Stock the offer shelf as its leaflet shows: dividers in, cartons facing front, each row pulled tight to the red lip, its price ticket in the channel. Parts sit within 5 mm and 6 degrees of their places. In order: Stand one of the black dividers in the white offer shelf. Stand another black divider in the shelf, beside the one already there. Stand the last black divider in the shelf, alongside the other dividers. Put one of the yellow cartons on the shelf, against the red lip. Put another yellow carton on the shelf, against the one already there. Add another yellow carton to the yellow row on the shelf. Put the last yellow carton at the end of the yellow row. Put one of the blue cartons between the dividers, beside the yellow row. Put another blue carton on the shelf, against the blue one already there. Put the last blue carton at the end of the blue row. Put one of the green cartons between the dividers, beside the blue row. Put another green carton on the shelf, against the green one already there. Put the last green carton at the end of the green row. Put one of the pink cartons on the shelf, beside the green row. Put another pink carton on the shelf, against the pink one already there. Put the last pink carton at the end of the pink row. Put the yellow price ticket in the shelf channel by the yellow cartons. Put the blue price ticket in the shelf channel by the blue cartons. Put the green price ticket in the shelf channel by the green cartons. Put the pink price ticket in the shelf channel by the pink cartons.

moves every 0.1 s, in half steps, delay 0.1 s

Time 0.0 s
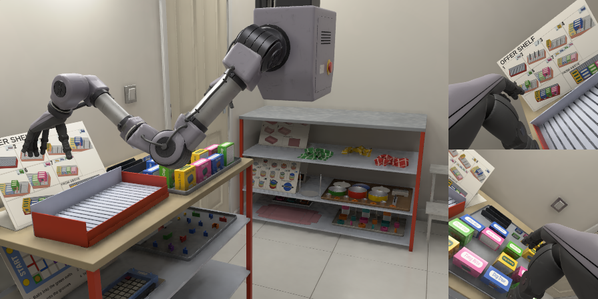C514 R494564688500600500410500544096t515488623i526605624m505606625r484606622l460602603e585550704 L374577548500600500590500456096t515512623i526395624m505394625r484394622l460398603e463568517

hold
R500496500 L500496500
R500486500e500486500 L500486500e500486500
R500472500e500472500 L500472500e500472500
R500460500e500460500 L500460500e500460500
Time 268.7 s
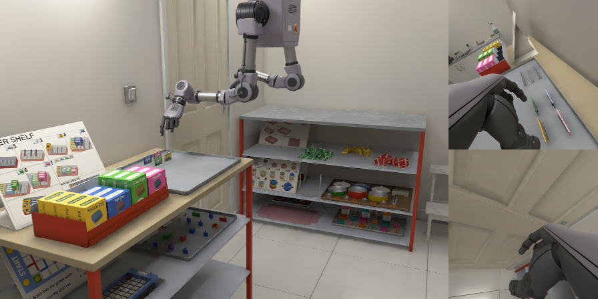C514 R520585899500600500446500584030t515515624i523577625m505543574r489540566l473538559e597554832 L432603748486599507535498594044t515494624i524414626m505457574r489460566l473463560e526556743

hold
hold
hold
hold
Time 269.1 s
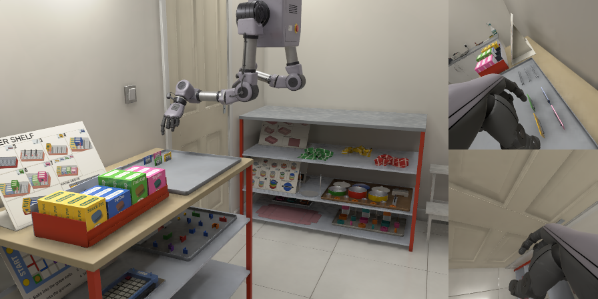C514 R522585901500600500447500585030t515515624i523577625m505543574r489540566l473538559e598554833 L432603750486599507536498593044t515494624i524414626m505457574r489460566l473463560e526556745

L500504500
L499520494
L498540488500498500500
L498564482
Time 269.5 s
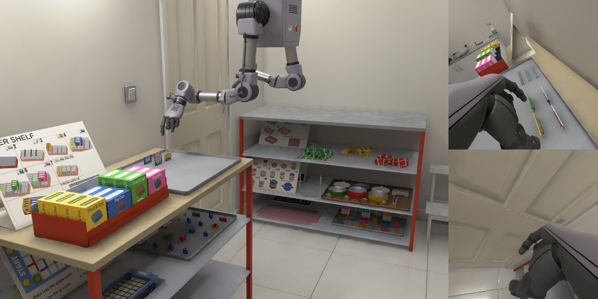C514 R522585901500600500447500585030t515515624i523577625m505543574r489540566l473538559e598554833 L432605750486599507536498593044t515494624i524414626m505457574r489460566l473463560e526556745

L497578478500496500500
L498570480
L497548486500498500500
L499524494
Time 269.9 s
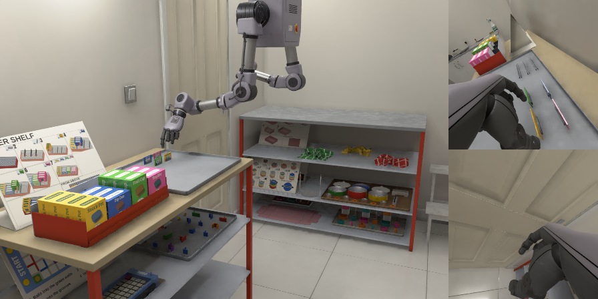C514 R522585901500600500447500585030t515515624i523577625m505543574r489540566l473538559e598554833 L432621746486599507534498594044t515494624i524414626m505457574r489460566l473463560e523556742

hold
hold
L500500500
L500504500
L500514498
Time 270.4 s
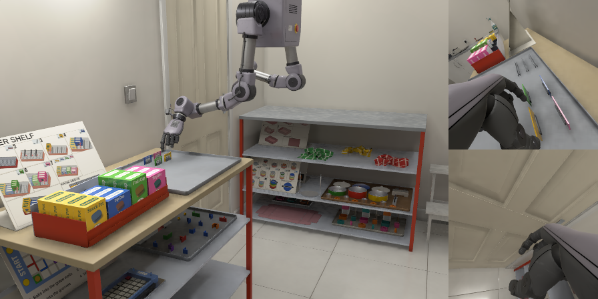C514 R522585901500600500447500585030t515515624i523577625m505543574r489540566l473538559e598554833 L432623745486599507534498594044t515494624i524414626m505457574r489460566l473463560e523556742

L499526496502498502500
L499534496
L500530498
L500518500
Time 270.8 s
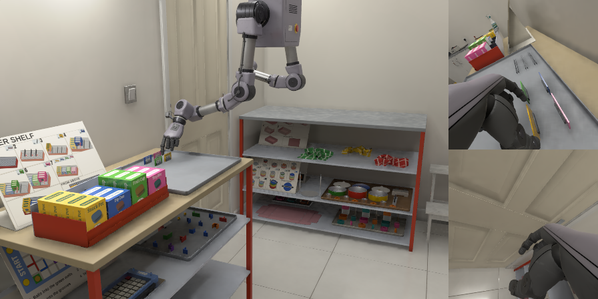C514 R522585901500600500447500585030t515515624i523577625m505543574r489540566l473538559e598554833 L431628745485599508533498594044t515494624i524414626m505457574r489460566l473463560e522556743

L500506500
hold
Lt500499500i500502500
Lt500496500i500505500
hold
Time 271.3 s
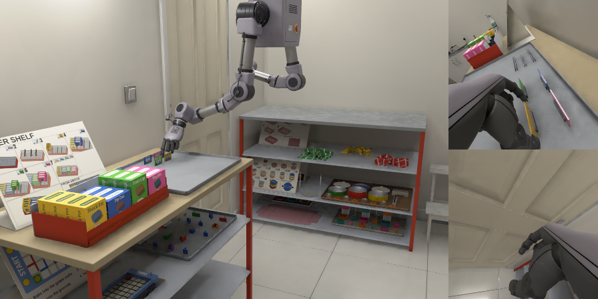C514 R522585901500600500447500585030t515515624i523577625m505543574r489540566l473538559e598554833 L432630745485599508533498594042t515493624i524416626m505457574r489460566l473463560e521556743

hold
Lt500501500
Lt500497500i500505500m500500498r500500498l500500498
Lm500500497r500500497l500500497
Lt500496500m500500497
Lt500496500i500504500m500500497r500500497l500500498
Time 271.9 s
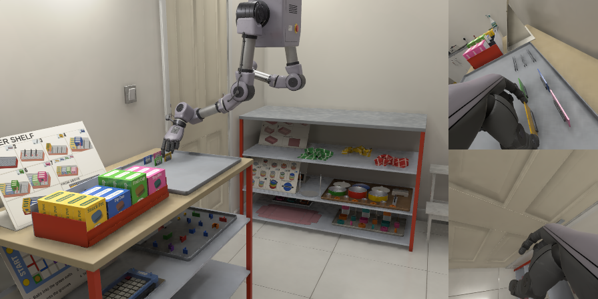C514 R522585901500600500447500585030t515515624i523577625m505543574r489540566l473538559e598554833 L432630745485599508533498594038t515491624i524420626m505457571r489460564l473463557e521556743

Lm500500497l500499498
Lt501495500r500499498
hold
L500496500
L500490500
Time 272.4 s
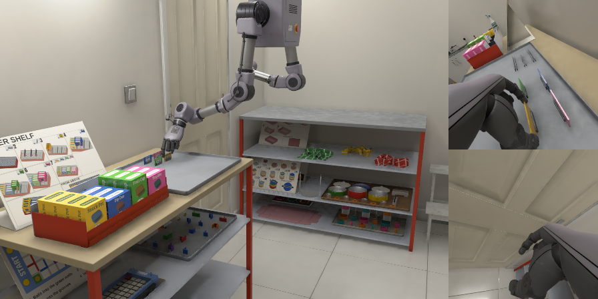C514 R522585901500600500447500585030t515515624i523577625m505543574r489540566l473538559e598554833 L432630745485599508533498594038t515491624i524420626m505457569r489459561l473462556e521556743

L500480500
L500472498
L501460494
L501452485500500502500
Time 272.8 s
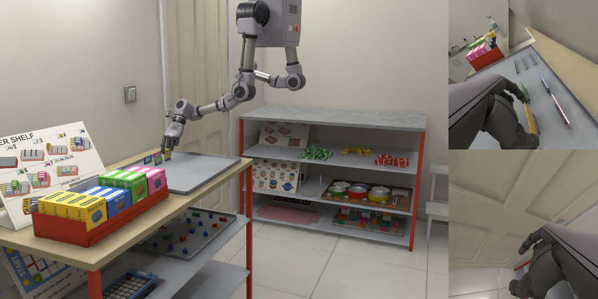C514 R522585901500600500447500585030t515515624i523577625m505543574r489540566l473538559e598554833 L432624744485599508533498594038t515491624i524419626m505457569r489459561l473462556e523556741

L497444456501500506500
L495446426504500509500
L494450403506500511500
L495460397507500513500
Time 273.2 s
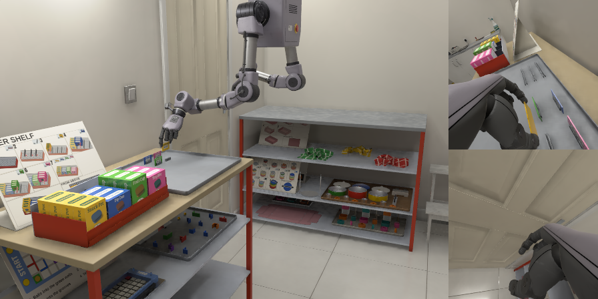C514 R522585901500600500447500585030t515515624i523577625m505543574r489540566l473538559e598554833 L431613733480598510533497594038t515491624i524419626m505457569r489459561l473462556e526556732

L494466395507500513500
L494468395507498513500
L493466395505498513500
L493464395505500513500
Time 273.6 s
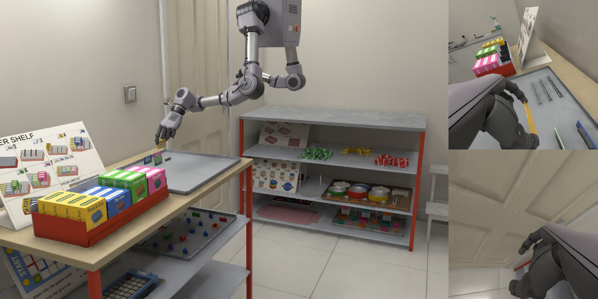C514 R522585901500600500447500585030t515515624i523577625m505543574r489540566l473538559e598554833 L429605708470594514532496594038t515491624i524419626m505457569r489459561l473462556e528544699

L494464393507500515500
L494466395507500513500
L495468399507500513500
L494466401505500513500
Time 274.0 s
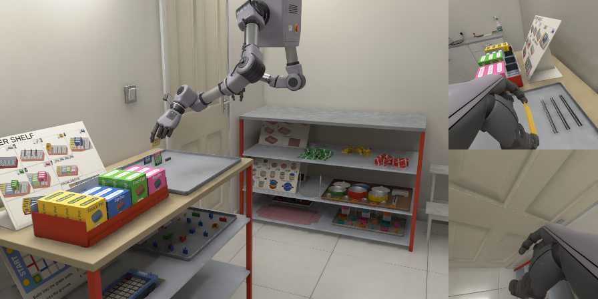C514 R522585901500600500447500584030t515515624i523577625m505543574r489540566l473538559e599554833 L428598686460590519533495594038t515491624i524419626m505457569r489459561l473462556e525520673

L495472417504500511500
L496482444504500507500
L498492472
L500496490
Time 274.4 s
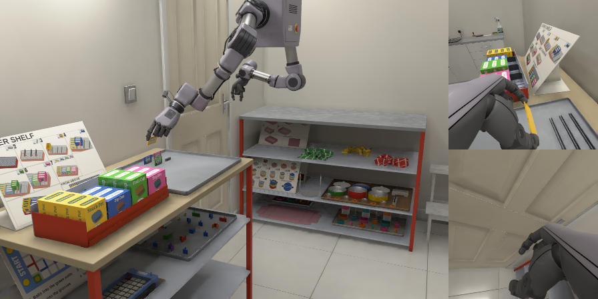C514 R522585901500600500447500585030t515515624i523577625m505543574r489540566l473538559e598554833 L427593673455587521534495594038t515491624i524419626m505457569r489459561l473462556e517502664

hold
hold
B500501500
B499504500
B496510501
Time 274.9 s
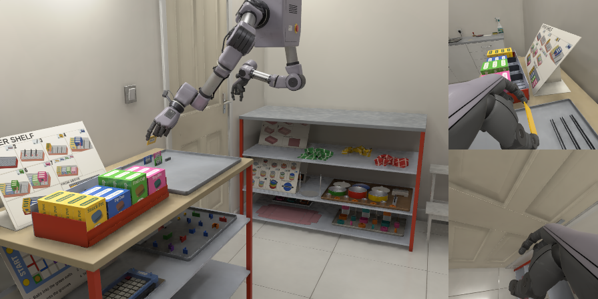C514 R522585901500600500447500585030t515515624i523577625m505543574r489540566l473538559e598554833 L427593673455587521533494594038t515491624i524419626m505457569r489459561l473462555e516500663

B493517501
B490525501
B488532501
B485539501
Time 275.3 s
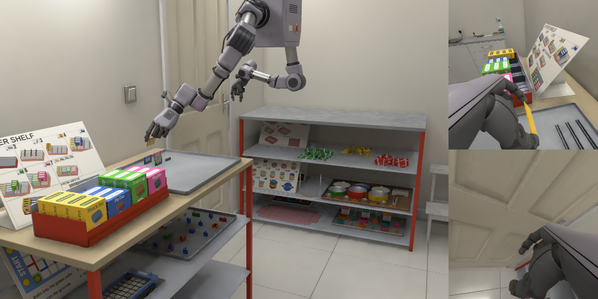C514 R520585892500600500446500584030t515515624i523577625m505543574r489540566l473538559e597554822 L426593664455587521533494594038t515491624i524419626m505457569r489459561l473462556e515500652

B483544501
B480550502
B478554502
B477558502
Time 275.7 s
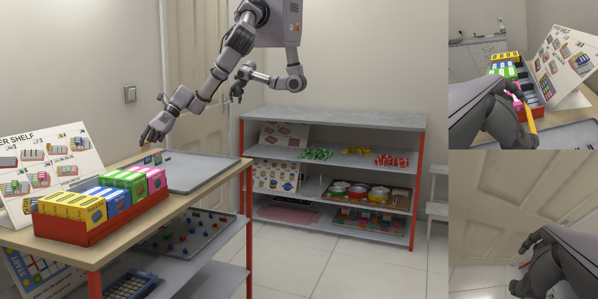C514 R518585874500600500446500584030t515515624i523577625m505543574r489540566l473538559e595554806 L425593645455587521533495594038t515491624i524419626m505457569r489459561l473462555e514500636

L500500500502500500500 B476562502
B475564503
B474566503
B474568502
